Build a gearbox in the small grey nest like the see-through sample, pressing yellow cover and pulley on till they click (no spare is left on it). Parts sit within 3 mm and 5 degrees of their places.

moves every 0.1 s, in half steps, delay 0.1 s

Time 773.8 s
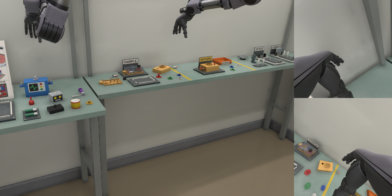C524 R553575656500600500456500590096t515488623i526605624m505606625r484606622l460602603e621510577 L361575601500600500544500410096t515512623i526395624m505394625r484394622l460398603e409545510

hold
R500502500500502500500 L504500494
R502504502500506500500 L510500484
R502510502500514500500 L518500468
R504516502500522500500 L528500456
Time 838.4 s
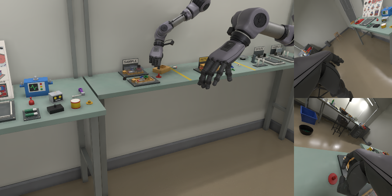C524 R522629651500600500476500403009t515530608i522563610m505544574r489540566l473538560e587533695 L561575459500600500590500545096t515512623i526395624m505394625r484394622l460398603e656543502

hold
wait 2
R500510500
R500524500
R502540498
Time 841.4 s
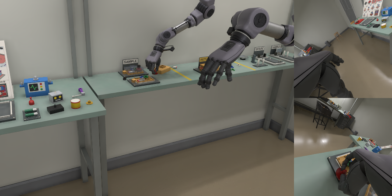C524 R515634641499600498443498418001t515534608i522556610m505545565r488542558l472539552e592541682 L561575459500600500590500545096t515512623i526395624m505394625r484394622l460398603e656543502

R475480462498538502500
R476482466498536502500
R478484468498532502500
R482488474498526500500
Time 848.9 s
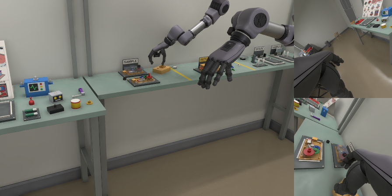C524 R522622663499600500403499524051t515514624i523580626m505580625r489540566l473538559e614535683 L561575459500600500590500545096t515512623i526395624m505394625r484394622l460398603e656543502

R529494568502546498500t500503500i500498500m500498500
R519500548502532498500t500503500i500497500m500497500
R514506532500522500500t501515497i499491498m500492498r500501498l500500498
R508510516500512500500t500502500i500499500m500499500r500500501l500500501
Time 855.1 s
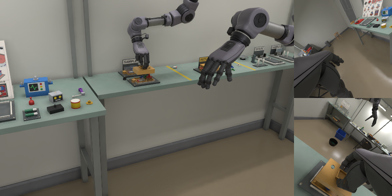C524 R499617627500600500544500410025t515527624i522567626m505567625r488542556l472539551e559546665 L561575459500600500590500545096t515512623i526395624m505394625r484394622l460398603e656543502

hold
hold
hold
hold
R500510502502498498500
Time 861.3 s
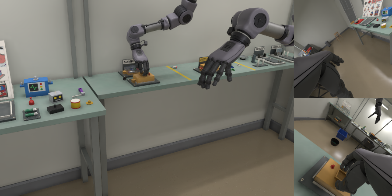C524 R499627627503600501546500411036t516521624i523571625m505572625r488543556l472540551e555547658 L561575459500600500590500545096t515512623i526395624m505394625r484394622l460398603e656543502

R500492500t499500500i500501500r500499505l501498506
Rr500499506l500499505
Rr500499505
Rr500499504l500500502
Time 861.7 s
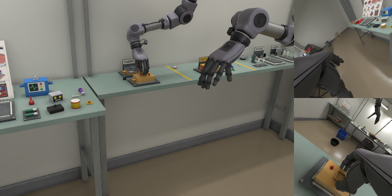C524 R499626627503600501546500411036t515521624i523572625m505572625r489541562l473538557e556547659 L561575459500600500590500545096t515512623i526395624m505394625r484394622l460398603e656543502

hold
Rt500497501i500505501m500496498
Rt500487502i501515503m500483487
Rt500476501i502525501m500474469
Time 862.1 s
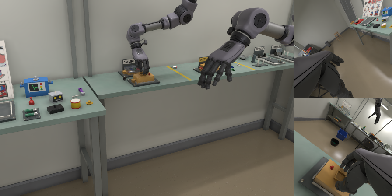C524 R499626627503600501546500411038t515519625i523575626m505569624r489540566l473538559e556547659 L561575459500600500590500545096t515512623i526395624m505394625r484394622l460398603e656543502

Rt500472498i502526498m500477460
Rt501480497m500489467
Rm500497483
Rt500496499m500499493
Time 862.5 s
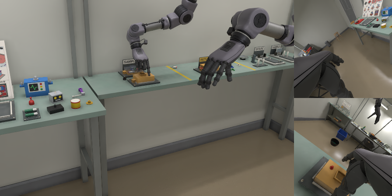C524 R499626627503600501546500411068t515490624i526604625m505543580r489540566l473538559e556547659 L561575459500600500590500545096t515512623i526395624m505394625r484394622l460398603e656543502

Rm500500495
Rt500505501i500499500
R498492500t500509501i500496501m500501498
R496482502500504500500t500511501i499492501
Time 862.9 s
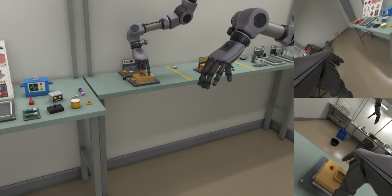C524 R499626626503600501546500411067t515491624i526603625m505543574r489540566l473538559e556547659 L561575459500600500590500545096t515512623i526395624m505394625r484394622l460398603e656543502

R488486506500520500500t500511500i499490501
R480496508500536500500t500511495i499490500
R472500510500548500500t500511490i499490495
R466502512500554502500t500510486i499490491
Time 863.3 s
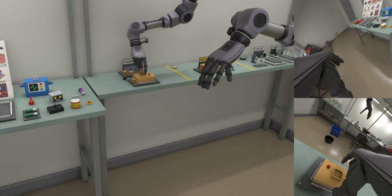C524 R495623628503600501528500404046t516506622i525591626m505544574r489540566l473538559e557547663 L561575459500600500590500545096t515512623i526395624m505394625r484394622l460398603e656543502

R464504511500556502500t500510488i500491487
R466504512500556502500t500510493i500491488
R464504509500558502500t500509497i499491492
R464504511502558502500t500503499i499490497
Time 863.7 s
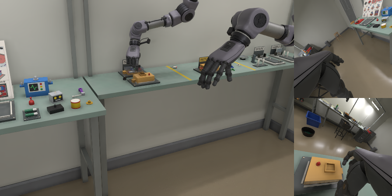C524 R487624630503600500485500401026t516519609i524577611m505544574r489540566l473538559e559545668 L561575459500600500590500545096t515512623i526395624m505394625r484394622l460398603e656543502

R464504511502556502500t500503500i500497500
R466504512500556504500t500502500i500496500
R464504511500558504500t500505499i499495498m500500499r500500499
R464504511502558502500t500498500i500498500m500500501r500500501
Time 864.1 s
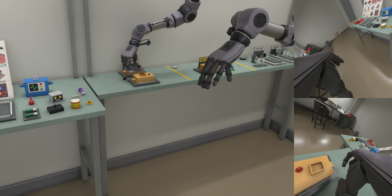C524 R479625633501600499445500417019t516523608i523570610m505544574r489540566l473538559e563546669 L561575459500600500590500545096t515512623i526395624m505394625r484394622l460398603e656543502

R466504512502554502500t500499500m500500501r500500501
R470504508502548502500t500506499i499493498m500500499r500500499l500500499
R478506506502540502500t500500501i500501500m500500499r500500499l500500501
R482506504502532502500t500499500r500501500
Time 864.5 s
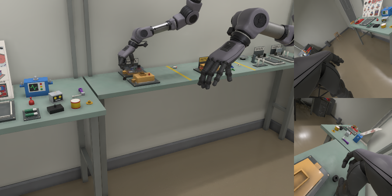C524 R472625635501600499417500444013t516526608i523565608m505544574r489540566l473538559e565548664 L561575459500600500590500545096t515512623i526395624m505394625r484394622l460398603e656543502

R488508504502520502500m500500501r500500501l500500501
R492510502500510500500t500499500
R496512502500504500500
R498510502
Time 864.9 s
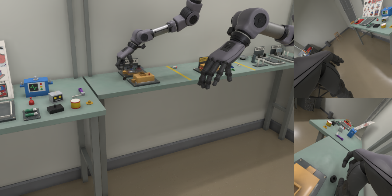C524 R470627636500600499411500455018t516524608i523569609m505544574r489540566l473538560e565549661 L561575459500600500590500545096t515512623i526395624m505394625r484394622l460398603e656543502

R500506500
R500504500
hold
hold
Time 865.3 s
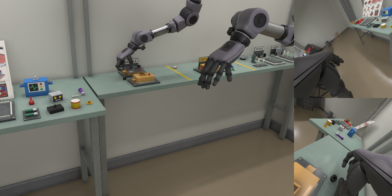C524 R470629636500600500410500455018t516524608i523569609m505544574r489540566l473538560e564550660 L561575459500600500590500545096t515512623i526395624m505394625r484394622l460398603e656543502

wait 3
R500510500
R500524500
R500542498500502500500
R500554498
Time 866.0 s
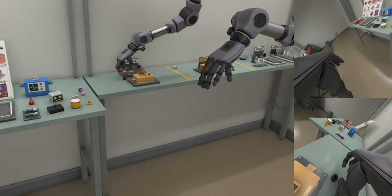C524 R470631636500600500410500455018t516524608i523569609m505544574r489540566l473538560e563550658 L561575459500600500590500545096t515512623i526395624m505394625r484394622l460398603e656543502

R500550498
R500534502t500502500i500499500
R500520502t500505500i500495500
R500508500
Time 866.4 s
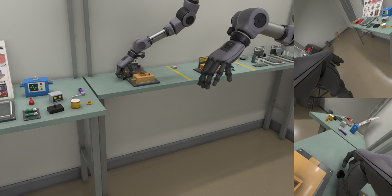C524 R470641636500600500410500456017t516524608i523569609m505544574r489540566l473538560e558549653 L561575459500600500590500545096t515512623i526395624m505394625r484394622l460398603e656543502

Ri500495500
Ri500495500
Rt500501500i500495500
Rt500497500i500499500
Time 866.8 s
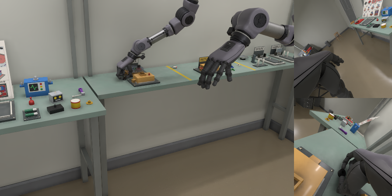C524 R469642636500600500410500456010t516529608i522563610m505544574r489540566l473538560e558549652 L561575459500600500590500545096t515512623i526395624m505394625r484394622l460398603e656543502

R500502500t500501499i500499499m500500499r500500499l500500499
Rt501503498i500498498m500500497r500500497l500500497
hold
Rt500504499i499496498m500500497r500500497l500500497
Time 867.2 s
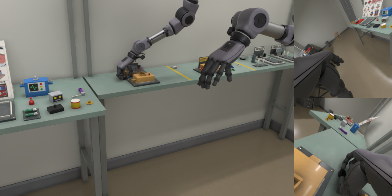C524 R469643636500600500410500456010t516528608i522562609m505544573r489540565l473538559e557549652 L561575459500600500590500545096t515512623i526395624m505394625r484394622l460398603e656543502

Ri500496499m500500497r500500497l500500498
Rm500500497r500500497l500500498
Ri500496499m500500497r500500497l500500498
Rm500500497r500501497l500500498
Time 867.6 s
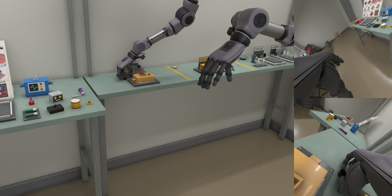C524 R469643636500600500410500456009t515529608i522561609m505544569r489540561l473538555e557549652 L561575459500600500590500545096t515512623i526395624m505394625r484394622l460398603e656543502

hold
Rt501504499m500500497l500501498
Rm500501498r500501499
hold
hold
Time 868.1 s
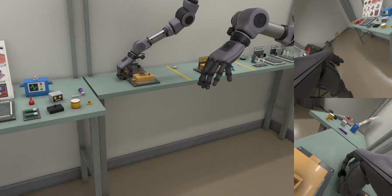C524 R469643636500600500410500456009t515529608i522561609m505544565r488542558l473539552e557549652 L561575459500600500590500545096t515512623i526395624m505394625r484394622l460398603e656543502

R500490500
R502478500
R504462500
R510448498500498500500t501503499i500497499l500501500
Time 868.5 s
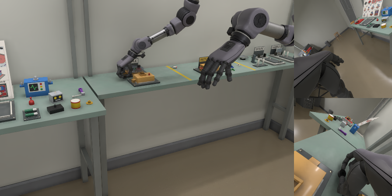C524 R470639636500600500410500456009t515529608i522561609m505545565r488542558l473539552e559550653 L561575459500600500590500545096t515512623i526395624m505394625r484394622l460398603e656543502

R526444494500488500500t501502499m500499501r500500501l500500501
R544452493500478500500m500499502r500500502l500500502
R560466489500470500500
R570478485500466500500t501504499
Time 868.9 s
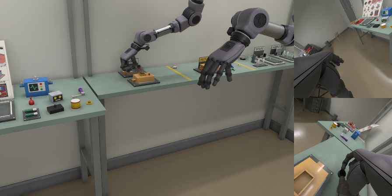C524 R477628634500600500416500446009t516528608i522560609m505544566r488542559l473539554e569550662 L561575459500600500590500545096t515512623i526395624m505394625r484394622l460398603e656543502

R576484485498464500500i500496499
R578484485498462498500t501505499m500500499r500500499l500500499
R574484485500464498500t500505499m500501499
R570484485500466500500m500501498r500500498
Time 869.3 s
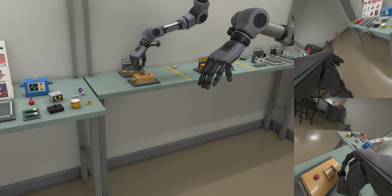C524 R494624631500600501434500425009t516528608i522560610m505544566r488542559l473539554e580548670 L561575459500600500590500545096t515512623i526395624m505394625r484394622l460398603e656543502

R560490487498470500500i500495498l500501499
R544498493498476498500
R528508494498484498500
R518518496t501504499
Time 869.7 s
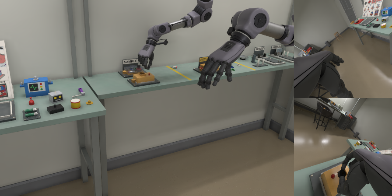C524 R505622629499600500450500413009t515529608i522560610m505545565r488542557l472540553e587546675 L561575459500600500590500545096t515512623i526395624m505394625r484394622l460398603e656543502

R508520498t501503499i500497498m500500501r500500501
R502516498m500499502r500500502l500499501
R498510500l500499502
Ri500497499m500500502
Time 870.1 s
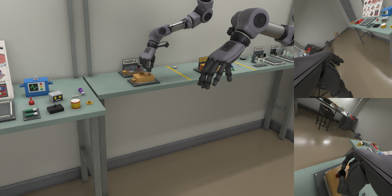C524 R507626628500600500451500413009t515528609i522560610m505544566r488542559l472539553e588546674 L561575459500600500590500545096t515512623i526395624m505394625r484394622l460398603e656543502

R500502500
hold
hold
hold
hold
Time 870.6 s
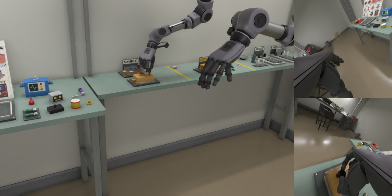C524 R507626628500600500451500413009t515528609i522560610m505544567r488542559l473539554e587547673 L561575459500600500590500545096t515512623i526395624m505394625r484394622l460398603e656543502

R500504498502498500500
R500508496
R500508496
R500508500
R498506500
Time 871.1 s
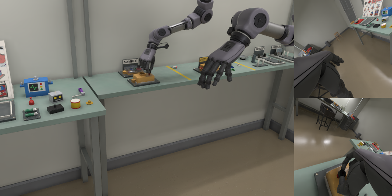C524 R507628628500600501452501412009t515528609i522560610m505544567r488542559l473539554e587547672 L561575459500600500590500545096t515512623i526395624m505394625r484394622l460398603e656543502

R498506500
R500506500
R500506500
hold
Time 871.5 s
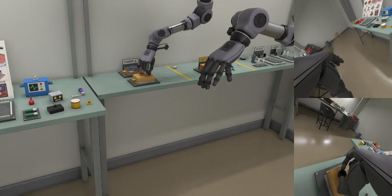C524 R507629628500600501452501412009t515528609i522560610m505544567r488542559l473539554e587548671 L561575459500600500590500545096t515512623i526395624m505394625r484394622l460398603e656543502

R500500500
hold
hold
hold
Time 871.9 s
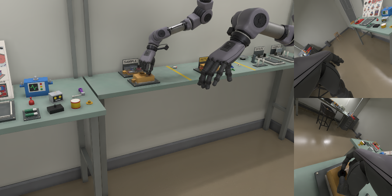C524 R507630628500600501452500412009t515528609i522560610m505544567r488542559l473539554e587548671 L561575459500600500590500545096t515512623i526395624m505394625r484394622l460398603e656543502

R500502500
R500506500t501502499i500498499r500499501
R500506500t500501500i500499500r500500501
R500504500t500499500i500501500r500501500
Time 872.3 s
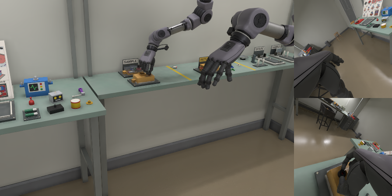C524 R507630628500600501452500412009t515528609i522560610m505544567r488542560l473539554e587548671 L561575459500600500590500545096t515512623i526395624m505394625r484394622l460398603e656543502

R500504500r500501499
Rt500499500i500501500
R502496502t500499500i500501500
R504488506t500496500i500503500
